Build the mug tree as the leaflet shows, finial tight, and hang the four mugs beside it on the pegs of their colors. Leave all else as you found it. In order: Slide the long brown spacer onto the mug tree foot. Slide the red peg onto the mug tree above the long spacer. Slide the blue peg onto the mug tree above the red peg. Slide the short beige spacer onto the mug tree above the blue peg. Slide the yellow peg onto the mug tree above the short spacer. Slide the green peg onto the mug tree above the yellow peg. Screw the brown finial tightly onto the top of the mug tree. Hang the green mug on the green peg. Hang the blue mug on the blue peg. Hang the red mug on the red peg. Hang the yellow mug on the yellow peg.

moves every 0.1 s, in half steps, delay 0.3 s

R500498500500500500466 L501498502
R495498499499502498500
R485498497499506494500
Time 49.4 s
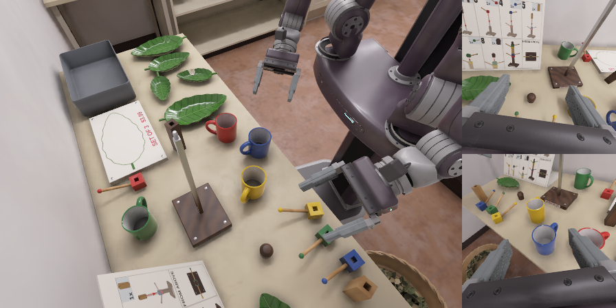C556 R529631388471550418405494530094e567537437 L537618293416550479476500597094e604528333

R465500495497512488500e471496494 L500500500e501500502
R444500491495518480500e459498489 Le500502500
R430500487494524473500e462500487
R423498487493526472500e465502488 Le500498500
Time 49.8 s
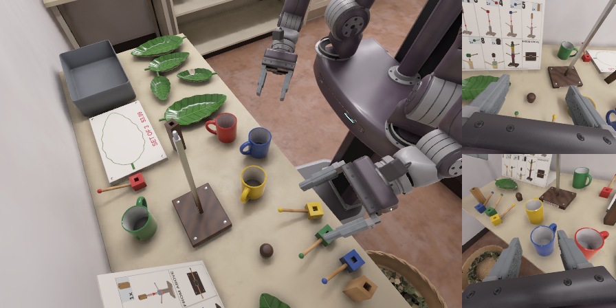C556 R526631387470550419406497533060e566537437 L537618293416550479476500597094e604528333

R423496487494526473500e472504488
R426496488493528472500
R428498488493528472500
R431498489491528473500
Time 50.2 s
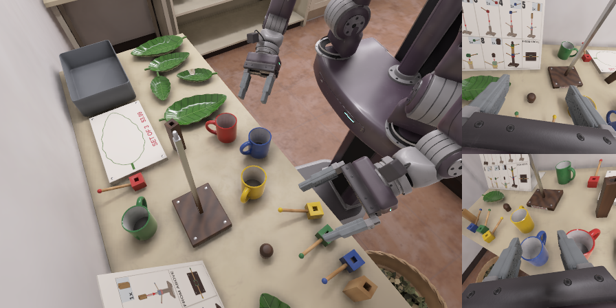C556 R510631384466553422415518549060e556537434 L537618293416550479476500597094e604529333

R431500489491528473500
R437500491491526473500
R441500490491526473500
R445500493491526473500
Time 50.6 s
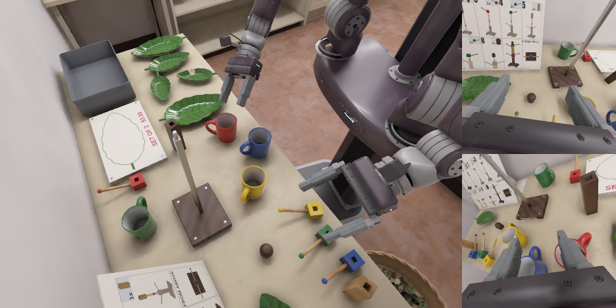C556 R497631382463556425429535561060e551538432 L537618293416550479476500597094e604529333

R451502496490526471500
R459504496490526471500
R464504498491528473500
R469506499491528473500
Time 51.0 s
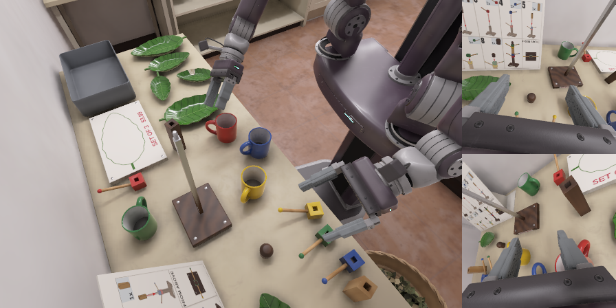C556 R484632380461558429451552569060e545540429 L537618293416550479476500597094e604529333

R477506500491526473500
R483508503490526471500
R489510504488526472500
R491510505489526474500
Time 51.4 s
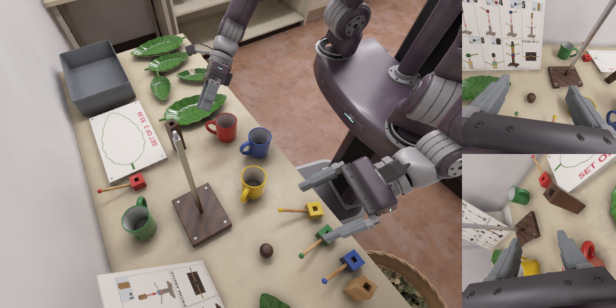C556 R477633379461562432477565572060e540542428 L537618293416550479476500597094e604529333

R494510506489526474500
R497512506489528474500
R497512506489528474500
R496510505489528474500
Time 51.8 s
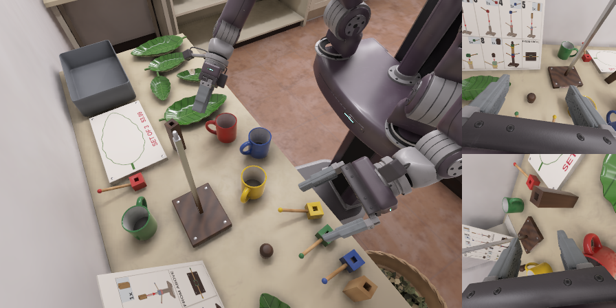C556 R474636380461565435508573568060e537544427 L537618293416550479476500597094e604529333

R496510505490526476500
R496510505490528476500
R497512506490528476500
R497512506489528477500
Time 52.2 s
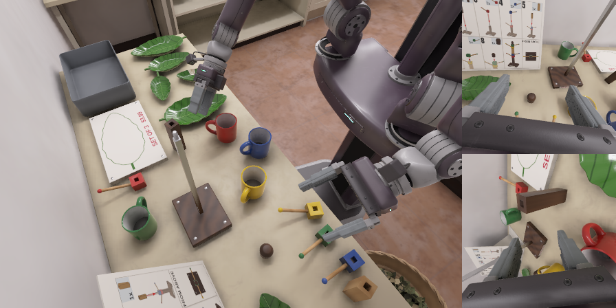C556 R472638381460567437532574559060e536544426 L537618293416550479476500597094e604529333

R496510505489528477500
R496510505489530477500
R497512506489530477500
R495512507489528477500
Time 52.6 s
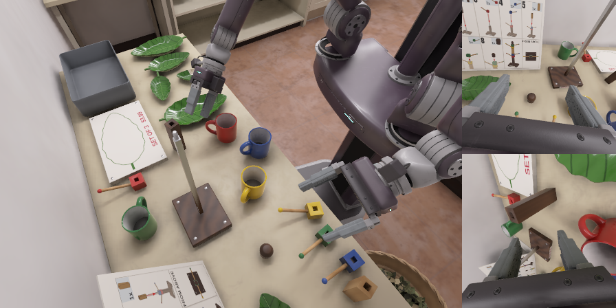C556 R471641382460569440555571544060e534545426 L537618293416550479476500597094e604529333

R494510506489528477500
R494510506490530478500
R496512505490530478500
R496510505488530479500
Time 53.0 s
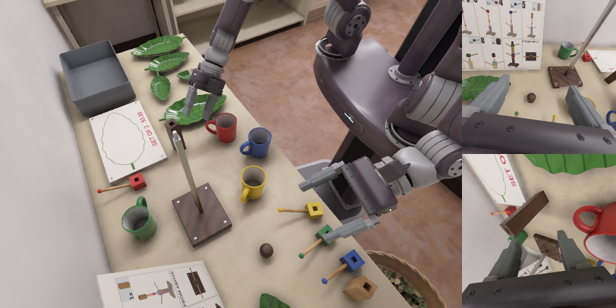C556 R470644383460571442576561522060e532547425 L537618293416550479476500597094e604529333

R496510505488530479500
R497512506488532479500
R494510506488532479500
R494510506488530479500
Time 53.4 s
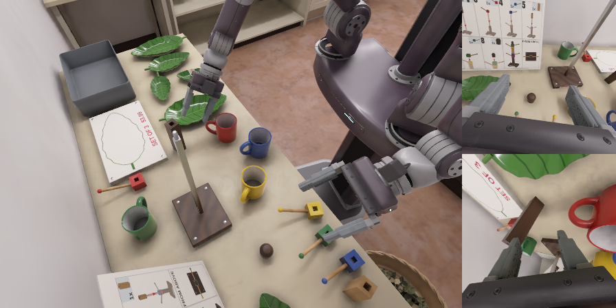C556 R468647384459572445586551502060e531548425 L537618293416550479476500597094e604529333

R494510506488530479500
R496510505486532480500
R496510505487532482500
R497512506487532482500
